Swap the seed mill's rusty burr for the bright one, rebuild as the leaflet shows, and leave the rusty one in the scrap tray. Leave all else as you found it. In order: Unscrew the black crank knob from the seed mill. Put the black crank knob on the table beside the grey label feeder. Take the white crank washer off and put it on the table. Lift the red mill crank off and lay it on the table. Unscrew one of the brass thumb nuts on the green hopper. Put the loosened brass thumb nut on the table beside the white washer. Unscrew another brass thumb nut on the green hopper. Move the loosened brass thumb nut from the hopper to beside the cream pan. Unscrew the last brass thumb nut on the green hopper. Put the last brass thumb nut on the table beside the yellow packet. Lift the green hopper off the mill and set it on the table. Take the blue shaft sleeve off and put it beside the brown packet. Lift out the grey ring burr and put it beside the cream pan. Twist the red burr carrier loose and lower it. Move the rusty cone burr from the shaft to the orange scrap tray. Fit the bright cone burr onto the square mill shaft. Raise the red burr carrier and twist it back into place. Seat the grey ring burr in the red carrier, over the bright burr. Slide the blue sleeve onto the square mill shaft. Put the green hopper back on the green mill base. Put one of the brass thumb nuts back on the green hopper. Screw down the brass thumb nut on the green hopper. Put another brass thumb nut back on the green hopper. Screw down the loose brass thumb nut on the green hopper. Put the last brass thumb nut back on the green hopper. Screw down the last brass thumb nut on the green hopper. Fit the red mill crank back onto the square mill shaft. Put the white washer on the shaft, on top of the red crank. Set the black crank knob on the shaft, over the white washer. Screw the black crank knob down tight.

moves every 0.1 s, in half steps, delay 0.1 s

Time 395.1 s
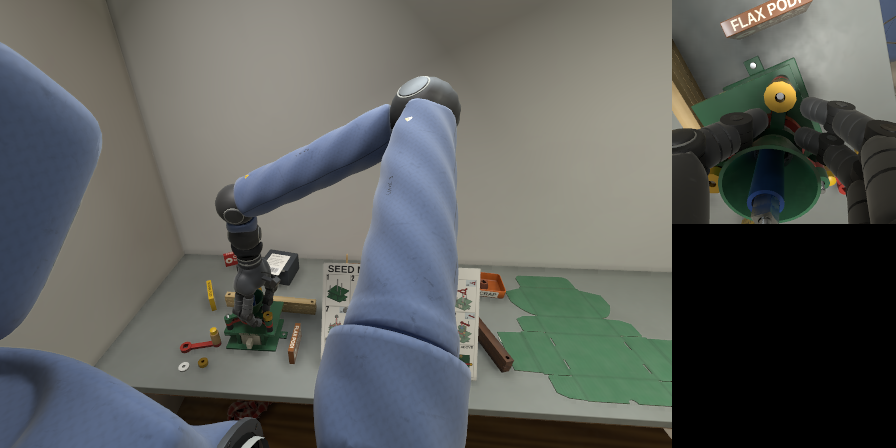C530 R443669402501600499450500413028t500472677i515522678m485523678e536528385

R547498469e548498485
R547500467t500507498e544502486
R534498498t500510497e533504490
R519498535t500508498e516508497
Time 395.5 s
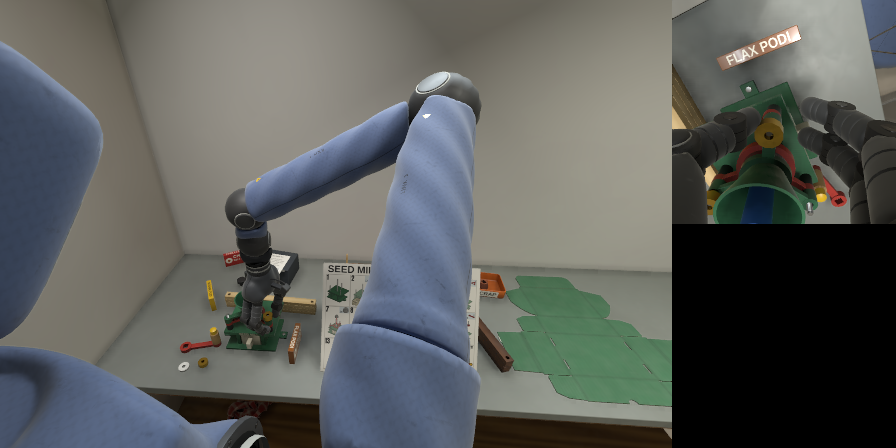C530 R453669397500600500450500413030t500472677i515524678m485525678e545527382

R494500546t500502500
R472500536t500499501
R457500529m500494499
R450498517m500493499
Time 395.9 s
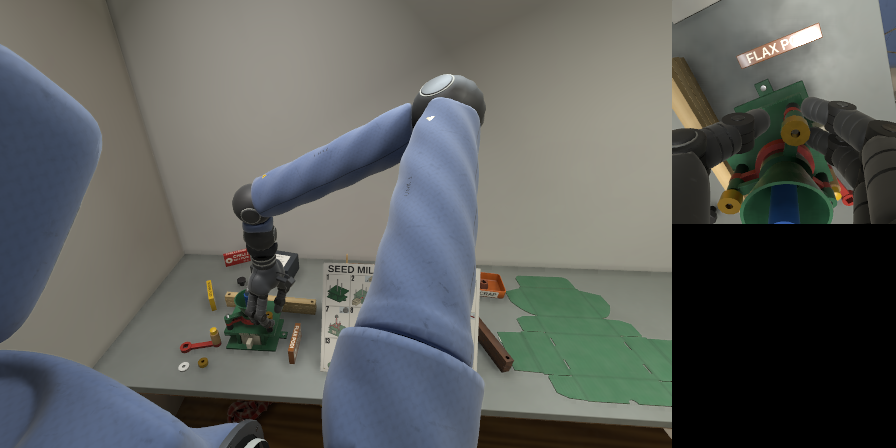C530 R451669405500600499450499413031t500475676i515528678m485528679e541529384

R451498491t500499500i500494499m500498500
R466498462i500492499e477498506
R502498457i500497500e507494495
R534496467i500499500
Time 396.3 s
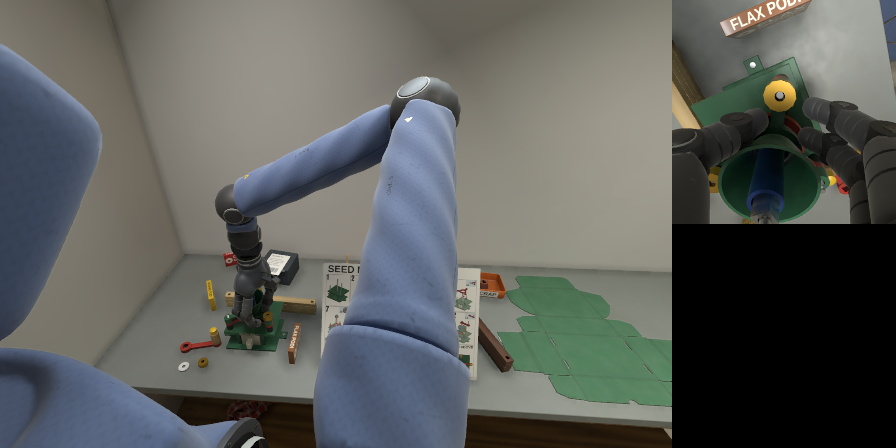C530 R443669402501600499450500413029t500472677i515524678m485525678e536528385

R547498469i500501500
R547500467t500508498
R534500498t500510498
R519498537t500507498e514504497
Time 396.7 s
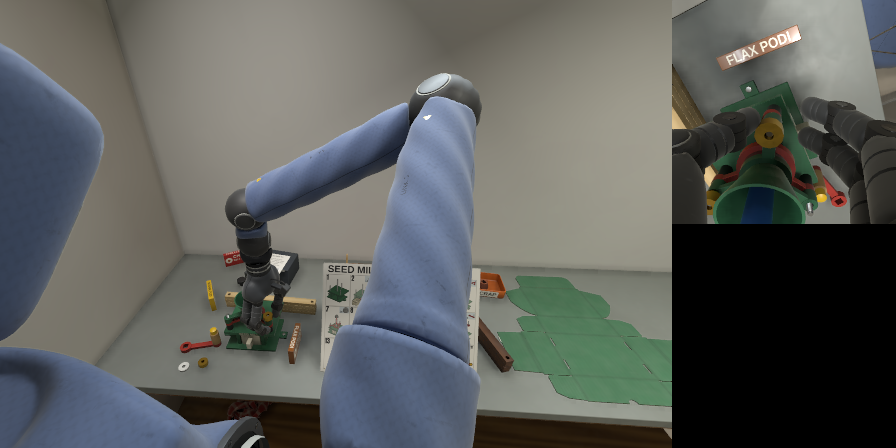C530 R453669397500600500450500413030t500472677i515525678m485525678e546528382

R494500546t500501500
R472500534t500499500
R457498529
R450498517m500493498
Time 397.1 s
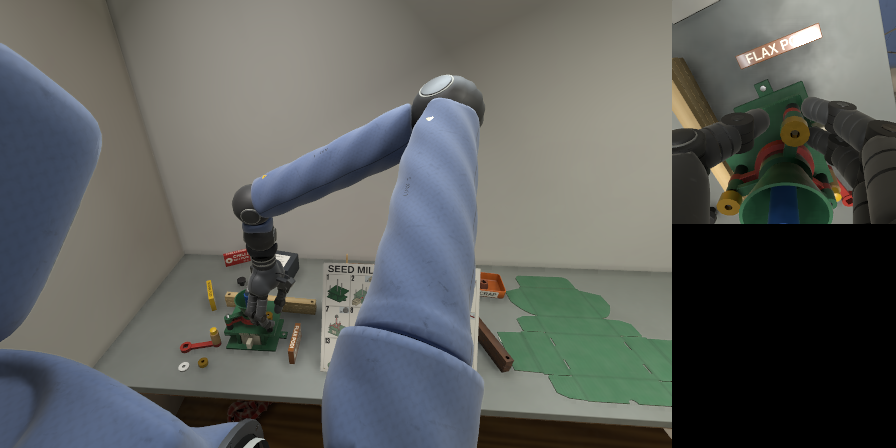C530 R451669405500600499450499413030t500475676i515528679m485528679e541529384

R449496491m500498499
R466498462i500493498e476496504
R502498457i500497499m500501500
R534496467i500499500
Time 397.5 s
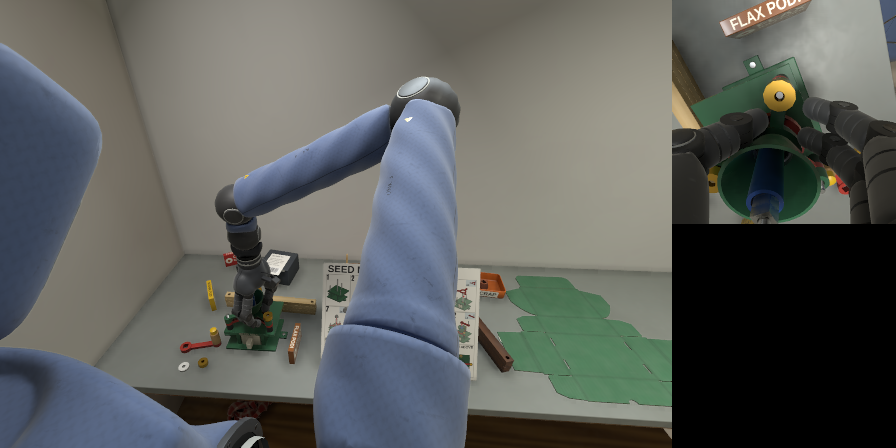C530 R443669402501600499450500413029t500473677i515525678m485524678e536528385

R549498468
R549500466t500507499
R536500497t500511498
R519498537t500508498
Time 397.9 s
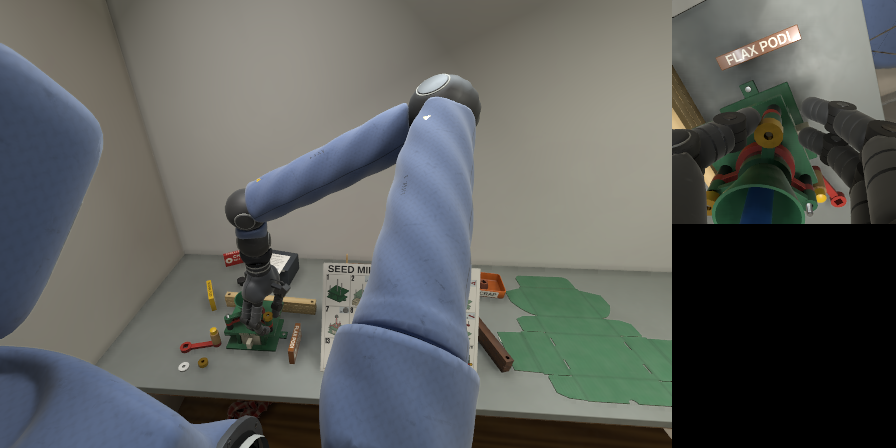C530 R453669397500600500451500413031t500471677i515525678m485525678e546528382

R492500546t500502499e489504506
R472500536t500499500
R457498529m500493499
R454498517t500498501m500493499
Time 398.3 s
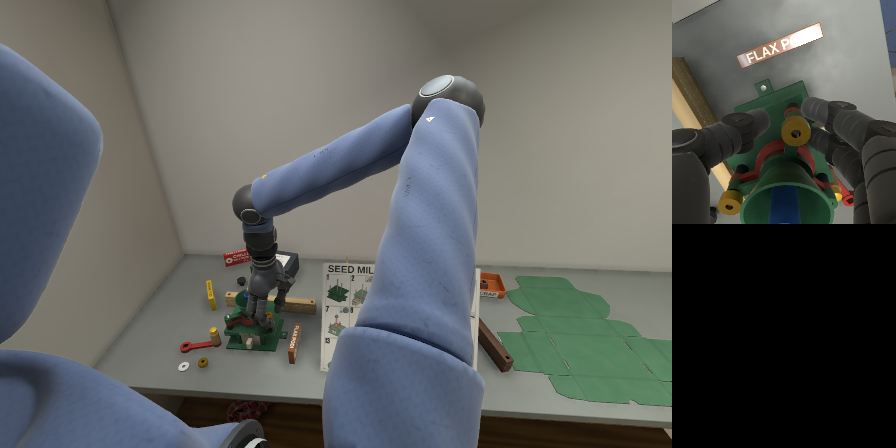C530 R451669405501600498450499413030t500475676i515527678m485529679e541529384

R479498496
R515498471502494500500i500492498m500499500
R521496472500466500500i500493498e518486488
R508496486500440500500i500497499m500501500e499482492
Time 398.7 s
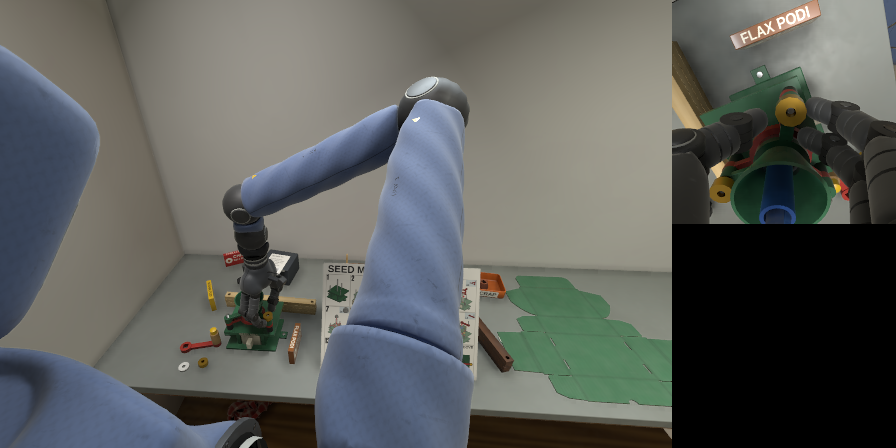C530 R449669403501600499455500410029t500473677i515525678m485524678e541528383

R497498496500456500500i500500501e493490497
Ri500502501
R496498501500498500500
R498498498
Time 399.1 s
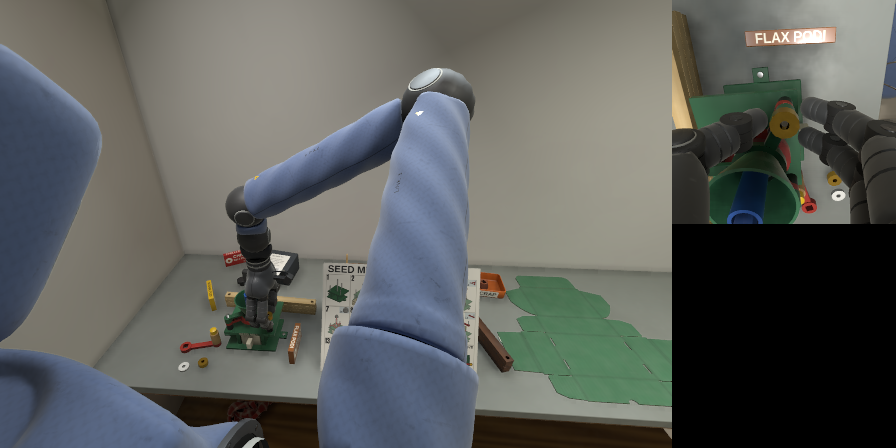C530 R450669402500600499479499402029t500473677i515525678m485525678e539526383

Rt500505500i500495500m500496500
Ri500494500m500495500
Rt500506500
Rt500506500i500494500m500495500
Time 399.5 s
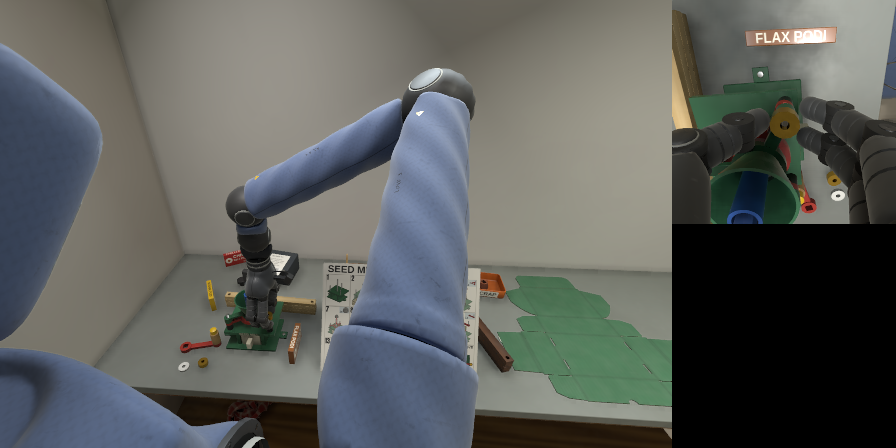C530 R450669402500600499480499402021t500477677i515521679m485522678e540526383

Rt500500499i500494500m500495500
Rt500500499i500494499m500495500
Ri500499499m500495500
Rm500495500
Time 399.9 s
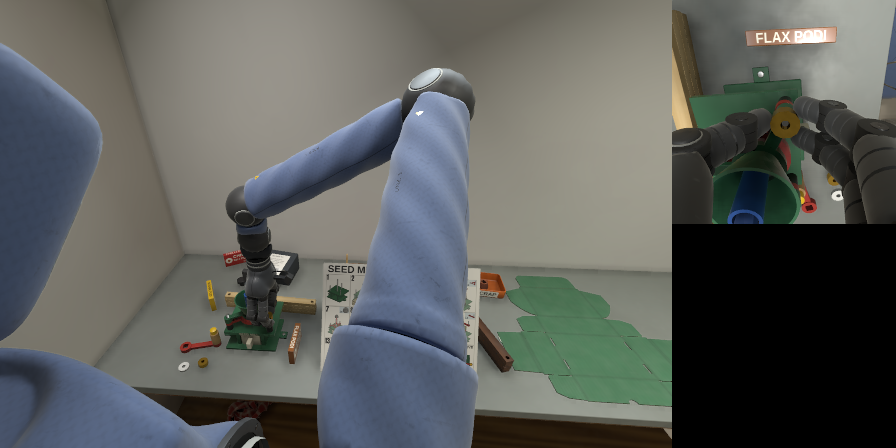C530 R450669402500600499480499402017t500477677i515517679m485516678e540526383

Rt500501500i500498500m500499500
Rt500515494i500487495m500490495
Rt500527488i500477491m500481491
Rt500528486i500476489m500479490
R498496498500506500500t500527487
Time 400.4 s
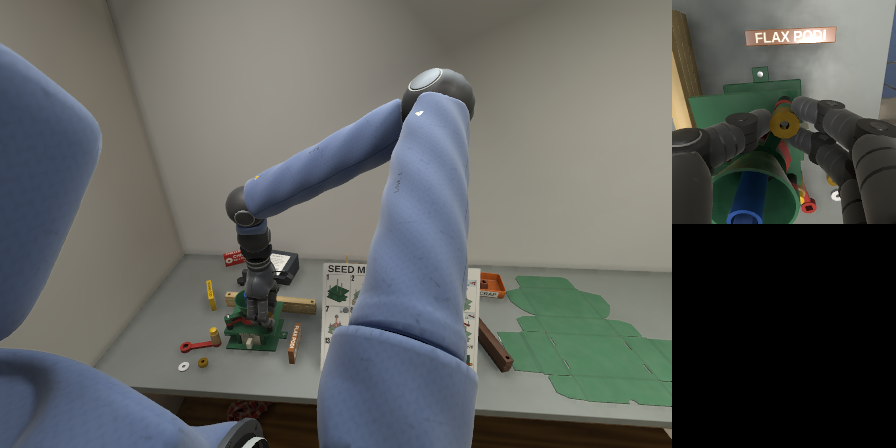C530 R450670402500600499480499402012t500480676i515515678m485514677e540526383

R498496498500534500500
R498496498500564500500t500528486i500476489m500478490
R498496498502576500500t500532483i500474487m500475488e511522506
R498496498502574500500t500535480i500471485m500473486
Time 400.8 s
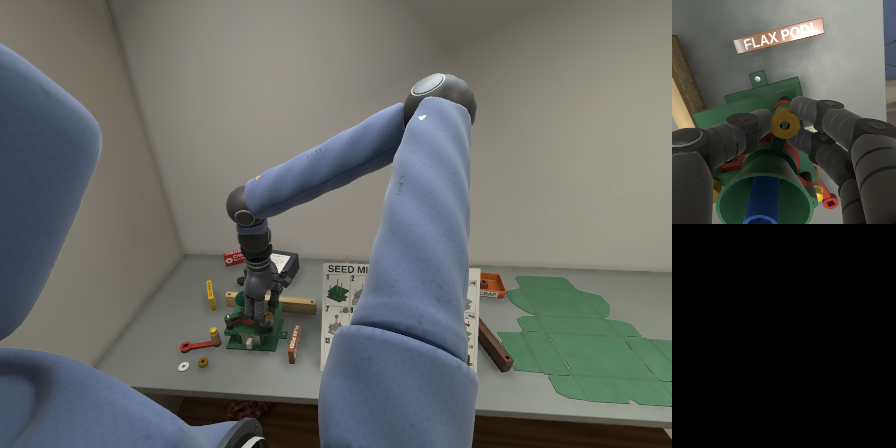C530 R450670402500600499449499414012t500480676i515514678m485514677e542529384

R496496499500546500500t500537479i500470485m500471485
R496496499500518500500i500471485
R494498499i500472486m500469484
hold
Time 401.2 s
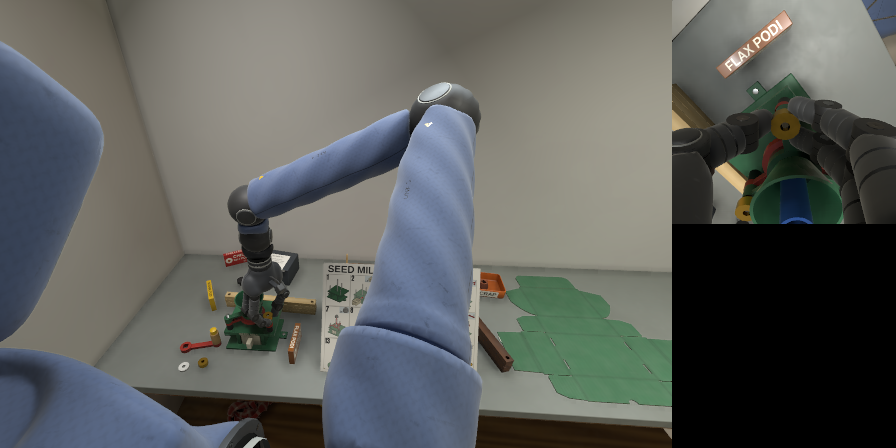C530 R450669402500600499428499430012t500480676i515512678m485515678e543531384

Rt500529486i500479490m500475489
Rt500510496i500493497m500491497
Rt500499500i500501500m500501500
Rt500498500i500502500m500503500
Rt500498500i500503500m500504500
Rt500497499i500504499m500505500
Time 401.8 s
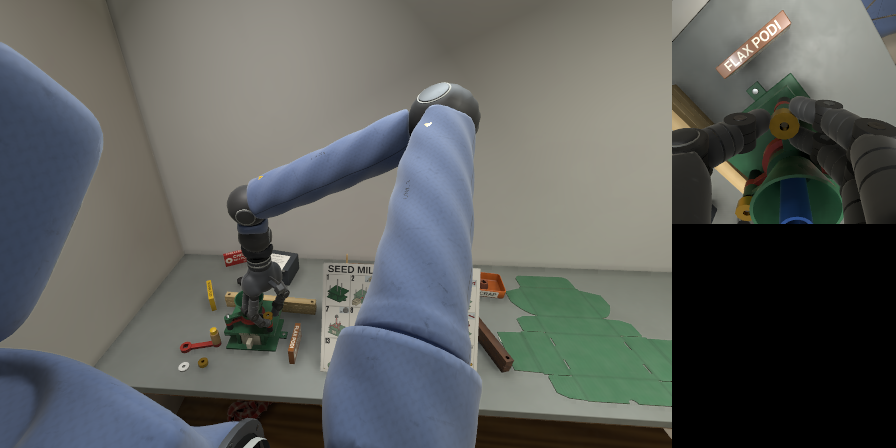C530 R450669402500600499427499431017t500476676i515514678m485517678e543531384

R496498501t500495500i500511500m500508500
Rt500494500i500511500
Rt500498501i500510500m500504500
Rt500502500i500503500
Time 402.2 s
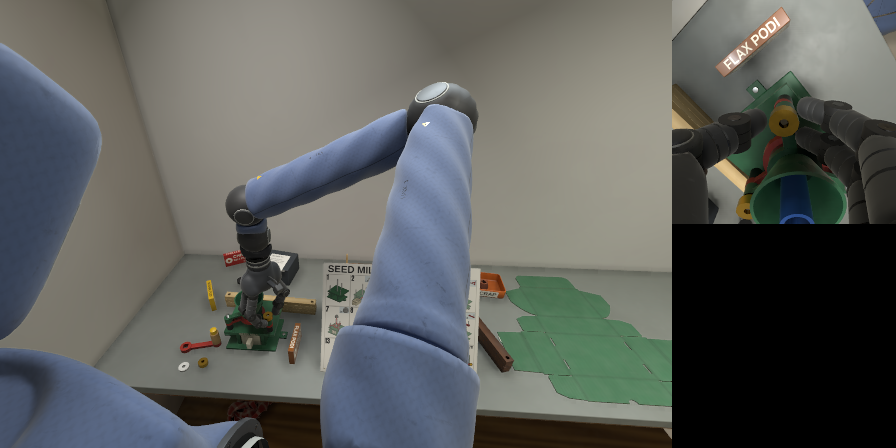C530 R450669403500600499427500432031t500471676i515525678m485524678e543531384

R497498496500494500500t500503500i500499500
R498498498500466498500t500502500e494492499
R498498498500436498500
R496498499500422500500e489480494
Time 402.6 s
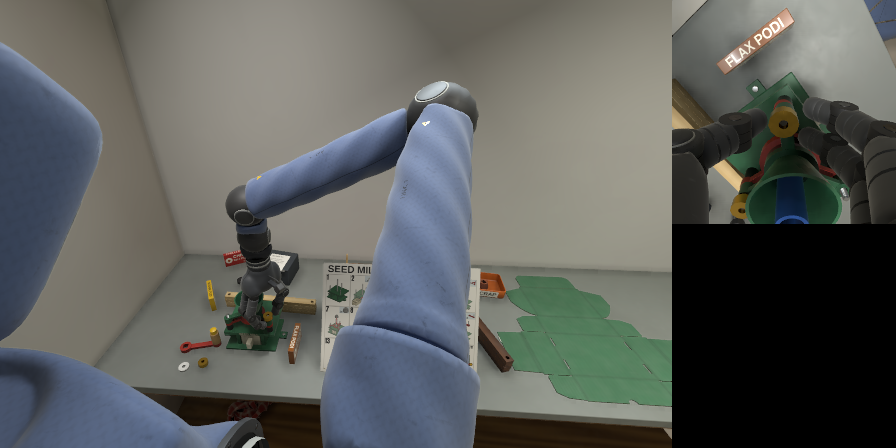C530 R450669402501600499441500419029t500473676i515526678m485525678e541529384

R498498498500426500500
R500496498500456500500
R498498498500486500500
hold
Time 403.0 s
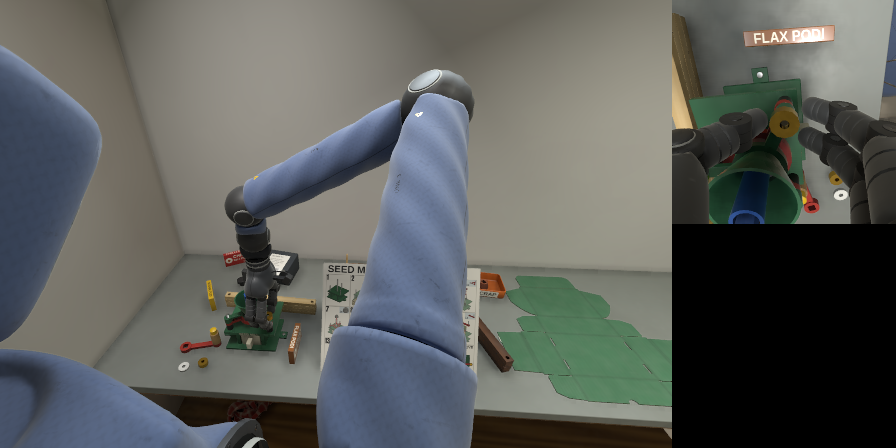C530 R450669402501600499479499402029t500473676i515525678m485525678e540526383

R498498498
Rt500504500i500496500m500496500
Rt500505500m500495500
Ri500495500
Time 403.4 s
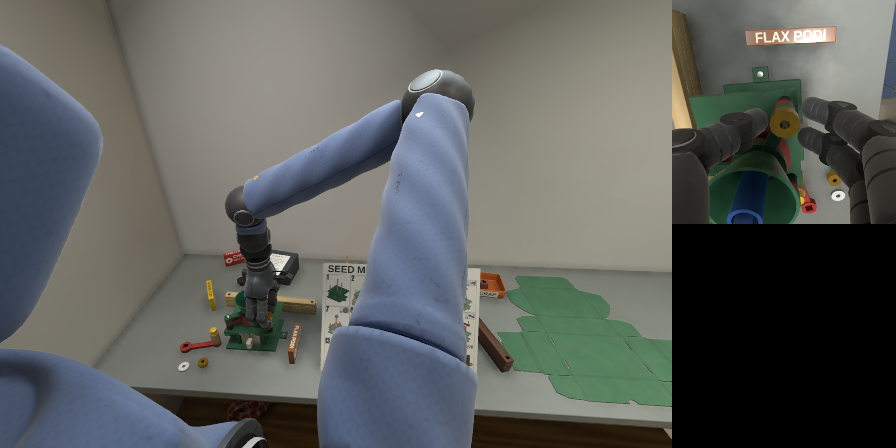C530 R450669402501600499479499402024t500476677i515523678m485522678e540526383

Rt500499500i500495500m500495500
Rt500499500i500495500m500495500
Ri500495500m500495500
Ri500495500m500495500
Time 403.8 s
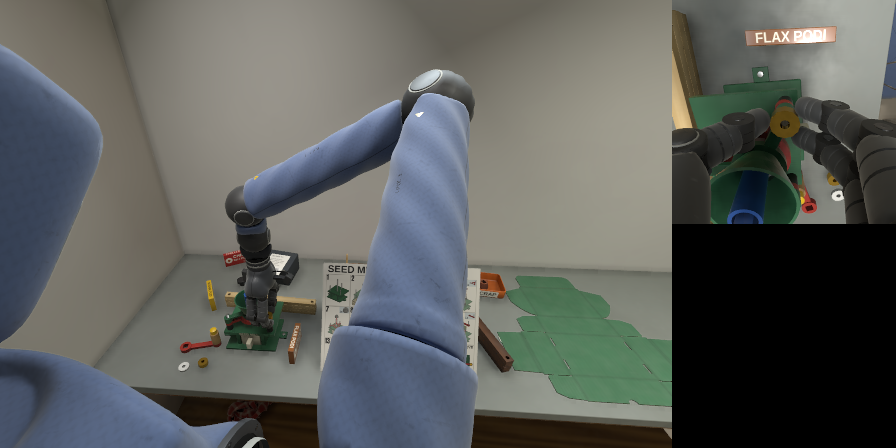C530 R450669402501600499479499402019t500475677i515518678m485517678e540526383

Ri500501500m500495500
Rt500515495i500490496m500490496
Rt500529486i500479490m500480490
R498498500500506500500t500532484i500475488m500477488
R500496498500534500500t500528486i500476489m500481490
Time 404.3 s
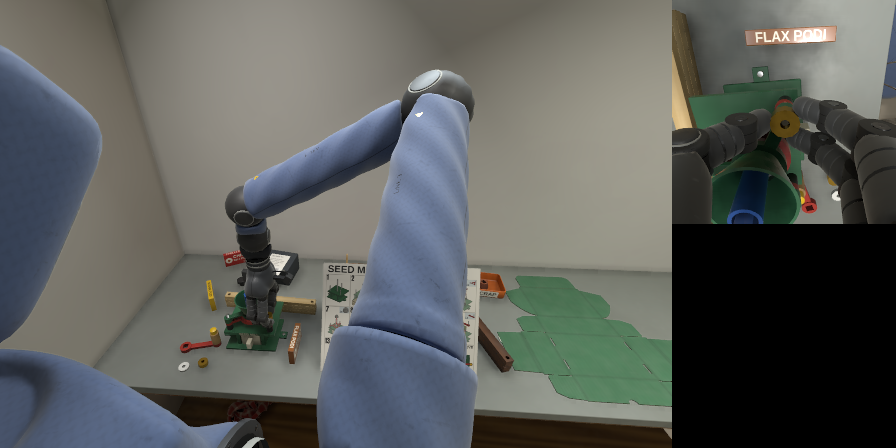C530 R450670403501600499478499403013t500479675i515517677m485512676e540527383

R499496496502564500500t500530485i500473488m500479490e511516504
R499496496502576500500t500534482i500471486m500477488
R498496498500572500500t500535481m500474487
R496496499500546500500i500476487m500472486e507512503
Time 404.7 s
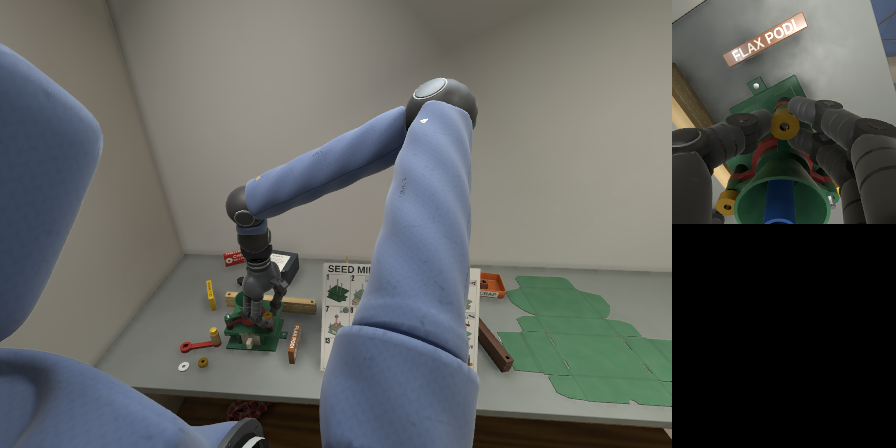C530 R450669402500600499432500426011t500480675i515512676m485515677e543531384

Ri500477488
Rm500469484
hold
Rt500527487i500483492m500476489
Rt500510496i500494497m500492497
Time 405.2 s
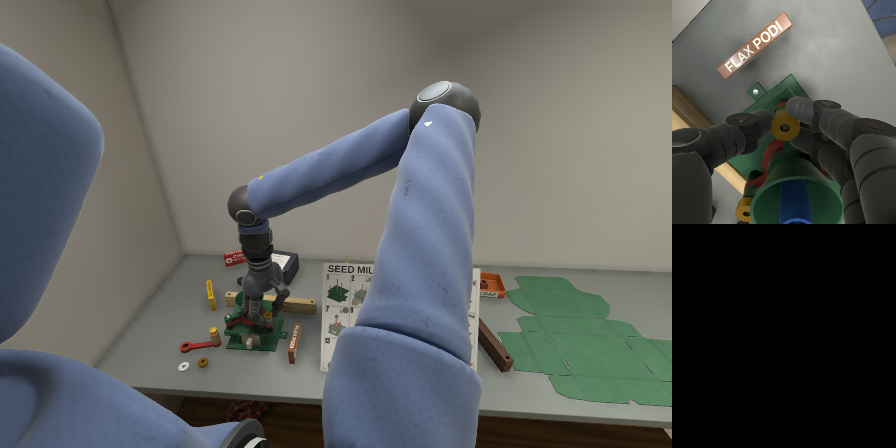C530 R450669402500600499428499430011t500480675i515511676m485516677e543531384

Rt500499500i500501500m500501500
Rt500498500i500502500m500502500
Rt500497500i500503500m500504500
Rt500497500i500504500m500504500
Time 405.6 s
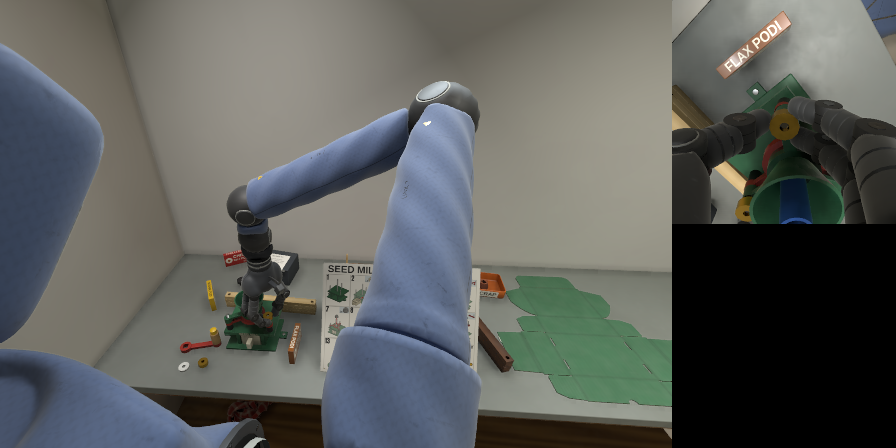C530 R450669402500600499428499431016t500476676i515514677m485517677e542531384

R496498501t500491500i500515500m500512500
Rt500490501i500518501
Rt500494501i500518501m500508501
Rt500500501i500506501
